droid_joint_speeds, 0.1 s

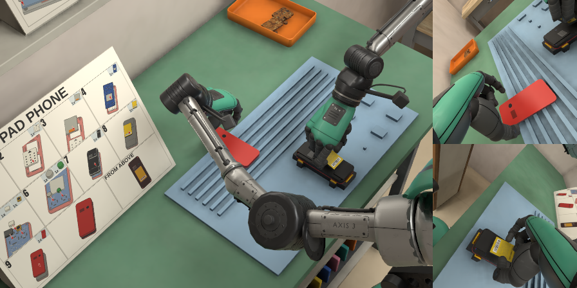R joints 101 36 -121 114 102 -29 -25, 358 12 45, -1 0 -100, 0 100 0, 17, tips 17 24 106, 17 69 108, 6 44 66, -10 41 59, -22 41 53. L joints 60 20 -44 57 81 -83 -70, 575 102 53, 0 0 -100, 0 100 0, 45, tips 15 -6 124, 15 -88 125, 7 -44 75, -10 -40 66, -21 -39 59. Torso joints 300. Base. Camera -29 835 1180, 41 -48 -78, -77 -64 -1

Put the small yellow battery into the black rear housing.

[-0.05, -0.04, -0.02, -0.04, -0.04, 0.03, 0.00, 0.85, 0.000, 0.000, 0.000, 0.000, 0.000, 0.000, 0.000, 0.000, 0.000, 0.000, 0.000, 0.000, 0.000, 0.000, 0.000, 0.00, 0.00, 0.00, 0.00, 0.00, 0.00, 0.00, 0.53, 0.000, 0.000, 0.000, 0.000, 0.000, 0.000, 0.000, 0.000, 0.000, 0.000, 0.000, 0.000, 0.000, 0.000, 0.000, 0.000, 0.000, 0.000, 0.00]
